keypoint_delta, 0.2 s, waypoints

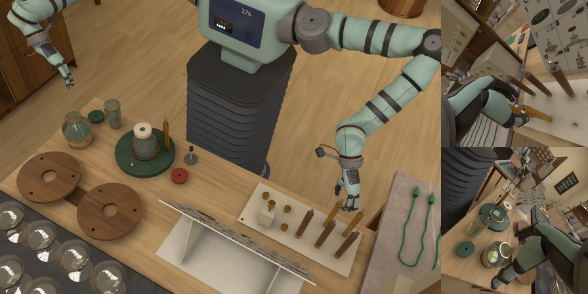R -444 879 938, 0 100 -1, 73 0 -69, 81, tips 13 -10 103, 18 89 104, 3 90 105. L 425 939 555, 0 100 0, -29 0 96, 36, tips 13 -15 104, 18 -64 105, 4 -64 105. Base. Camera 1115, 6 79 61, 100 -8 0

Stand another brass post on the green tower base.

R500500500500500499500500499t500500500 L500525500502501495499501504t500500500i500500499m500500500 B500500500
